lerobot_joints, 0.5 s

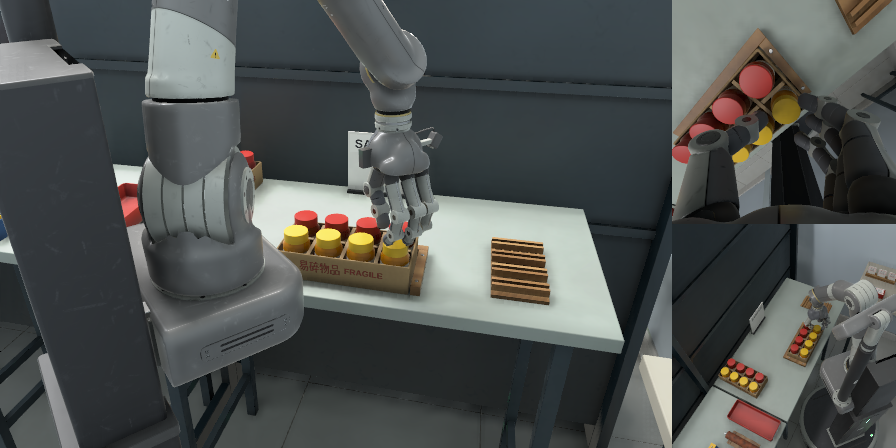R joints -54 11 -44 133 -7 46 88, 423 59 122, 0 -7 -100, -6 -100 7, 52, tips 0 -34 176, 30 26 176, 0 41 179, -30 27 176. Torso joints 766. Camera -133 -603 591, 48 74 -48, 83 -55 -1
{"j1.pos": -53.8, "j2.pos": 10.7, "j3.pos": -43.9, "j4.pos": 133.2, "j5.pos": -6.8, "j6.pos": 46.2, "j7.pos": 87.8, "grip.pos": 34, "thumb_x.pos": 0.0, "thumb_y.pos": -34.1, "thumb_z.pos": 175.5, "index_x.pos": 30.3, "index_y.pos": 26.1, "index_z.pos": 176.3, "middle_x.pos": 0.0, "middle_y.pos": 40.9, "middle_z.pos": 178.7, "ring_x.pos": -30.3, "ring_y.pos": 27.0, "ring_z.pos": 176.4, "t1.pos": 765.7}

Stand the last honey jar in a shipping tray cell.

{"j1.pos": -59.8, "j2.pos": -7.7, "j3.pos": -41.4, "j4.pos": 129.6, "j5.pos": -26.6, "j6.pos": 67.0, "j7.pos": 98.4, "grip.pos": 47, "thumb_x.pos": 0.0, "thumb_y.pos": -48.1, "thumb_z.pos": 175.5, "index_x.pos": 30.3, "index_y.pos": 44.7, "index_z.pos": 178.0, "middle_x.pos": 0.0, "middle_y.pos": 45.8, "middle_z.pos": 178.5, "ring_x.pos": -30.3, "ring_y.pos": 44.7, "ring_z.pos": 178.1, "t1.pos": 765.6}
